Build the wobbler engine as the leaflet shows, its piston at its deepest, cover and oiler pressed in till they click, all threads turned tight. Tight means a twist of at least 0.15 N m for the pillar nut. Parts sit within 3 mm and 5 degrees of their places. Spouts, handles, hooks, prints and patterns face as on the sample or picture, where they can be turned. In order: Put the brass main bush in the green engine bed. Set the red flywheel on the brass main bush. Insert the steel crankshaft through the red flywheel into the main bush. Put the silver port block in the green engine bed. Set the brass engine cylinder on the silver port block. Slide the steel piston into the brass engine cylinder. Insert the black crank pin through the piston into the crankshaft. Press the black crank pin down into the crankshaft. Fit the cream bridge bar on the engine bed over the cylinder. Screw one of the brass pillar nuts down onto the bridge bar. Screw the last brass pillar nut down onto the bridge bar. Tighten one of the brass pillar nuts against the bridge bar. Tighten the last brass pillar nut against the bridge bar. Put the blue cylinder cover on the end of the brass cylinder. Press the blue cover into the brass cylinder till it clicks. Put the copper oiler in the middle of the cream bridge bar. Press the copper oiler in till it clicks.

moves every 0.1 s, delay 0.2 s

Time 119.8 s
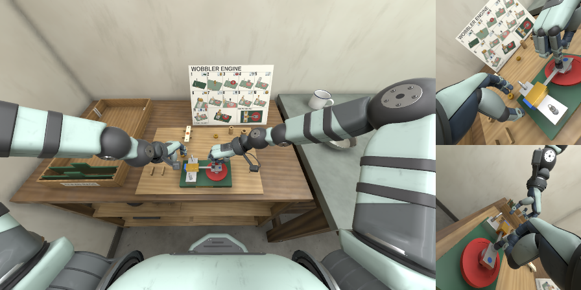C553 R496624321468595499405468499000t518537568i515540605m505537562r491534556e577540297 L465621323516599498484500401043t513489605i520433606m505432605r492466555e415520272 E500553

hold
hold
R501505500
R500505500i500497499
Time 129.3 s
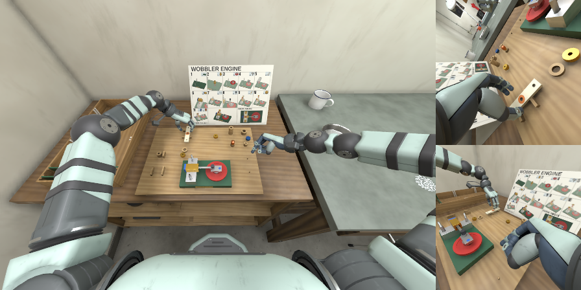C553 R534615329432569475464499593000t518537568i514541605m505537562r491534556e611544271 L461637376500600508400500499037t513486605i520436606m505436605r492466555e429567306 E500553

L500512498t500499500i500502500m500501500r500500501
L499507498t500499500i500502500r500500501
L500503498t500495500i500503500m500502500r500500499
Lt500499500i500500499m501500500r500499500
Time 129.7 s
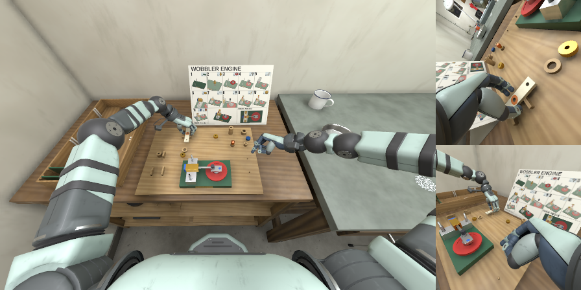C553 R534615329432569475464499593000t518537568i514541605m505537562r491534556e611544271 L462643376500600509400500499031t513482604i520440605m505438605r492467555e429570306 E500553

Li500499500m500501500
L499499498t499500500i500501500m500501500r500500501
Lt500496500i500504500m500505500
hold
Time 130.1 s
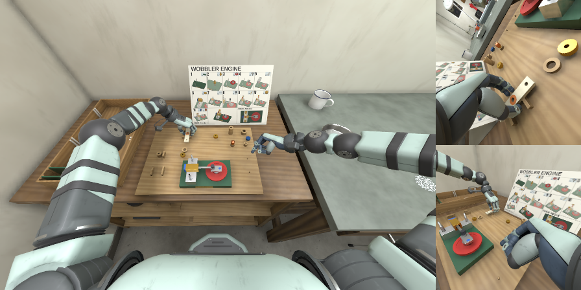C553 R534615329432569475464499593000t518537568i514541605m505537562r491534556e611544271 L462643376500600508400500499029t513481604i520440605m505439605r492466555e430571306 E500553

Lt500496500i500504500m500505500
Lt500496500i500504500m500505500
Lt500501500i500504500m500505500
Lt500499500i499500500m500501500
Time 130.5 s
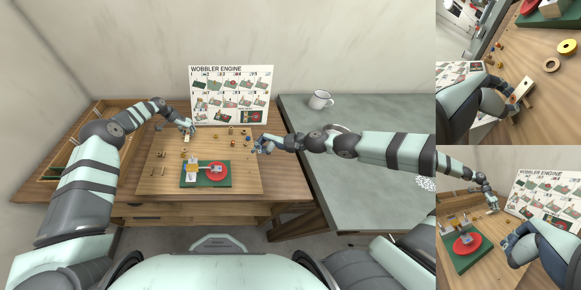C553 R534615329432569475464499593000t518537568i514541605m505537562r491534556e611544271 L462643376500600508400500499020t513477604i520444605m505444605r492466556e430571306 E500553

Lt501494498i499501499m500501499r500500499
Lt501488497i499502499m500502498r500500497
Lt501487497i500504499m500504498
Lt501490497i500505499
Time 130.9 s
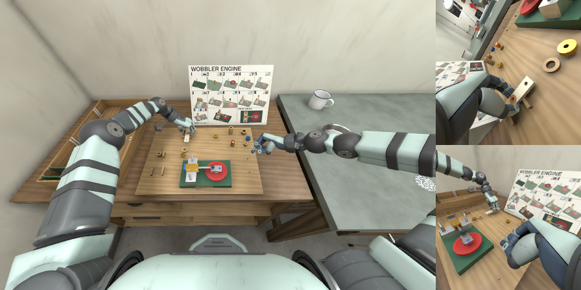C553 R534615329432569475464499593000t518537568i514541605m505537562r491534556e611544271 L462643376500600508400500499019t513477604i519445605m505445605r492466555e429571306 E500553

Li500506499r500500498
Lm499505498r500500498
Lr500500498
hold
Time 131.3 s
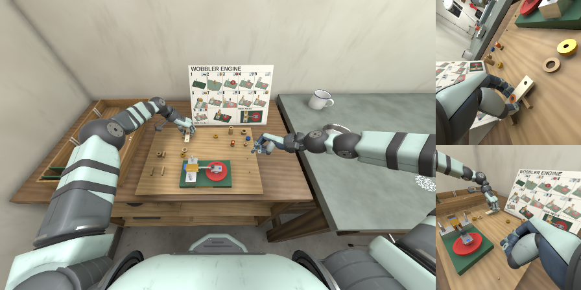C553 R534615329432569475464499593000t518537568i514541605m505537562r491534556e611544271 L462643376500600508400500499018t513476604i520445605m506445605r492466552e429571306 E500553

Lt500490498r500500498
hold
hold
L500493497r500499498
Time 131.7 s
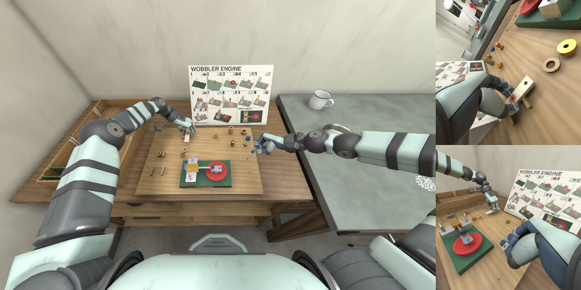C553 R534615329432569475464499593000t518537568i514541605m505537562r491534556e611544271 L462643376500600508400500499018t513476604i520446605m505445605r492466550e429571306 E500553

L500485495
L502475486
L505467475
L507465464500500499500t501490497r500499499
